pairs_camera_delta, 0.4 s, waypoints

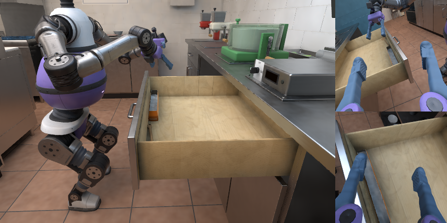R -31 -223 1007, 37 35 86, 87 19 -45, 86. L -78 -397 1273, -16 49 -86, -98 0 19, 100. Camera 428, 0 -91 -41

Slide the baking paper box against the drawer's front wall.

R: position x=-22 y=-27 z=-12 rotation rx=+5.0 ry=+13.8 rz=+2.6 grip=+14 | L: position x=+0 y=+0 z=+0
